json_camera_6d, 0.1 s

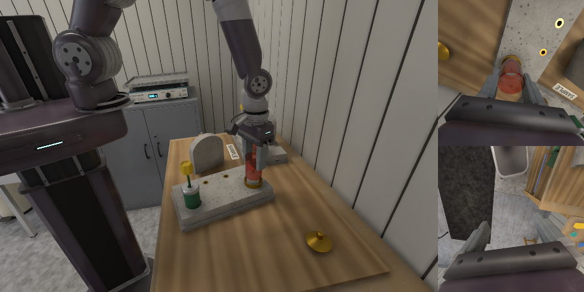R -361 62 173, 7 87 48, 87 -29 41, 94. L 102 43 587, 7 88 48, -52 -38 77, 48. Base. Camera 460, -7 -87 -48
{"right": {"position": [-0.361, 0.062, 0.173], "rotation": [-0.496, -0.389, 0.776, 0.865, -0.292, 0.407], "gripper": 0.094}, "left": {"position": [0.102, 0.043, 0.587], "rotation": [-0.852, 0.298, -0.431, -0.520, -0.378, 0.766], "gripper": 0.048}, "base": [0.000, 0.000, 0.000]}

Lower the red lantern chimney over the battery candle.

{"right": {"position": [-0.362, 0.062, 0.173], "rotation": [-0.496, -0.388, 0.777, 0.865, -0.293, 0.407], "gripper": 0.094}, "left": {"position": [0.102, 0.055, 0.593], "rotation": [-0.852, 0.300, -0.430, -0.520, -0.377, 0.767], "gripper": 0.043}, "base": [0.000, 0.000, 0.000]}
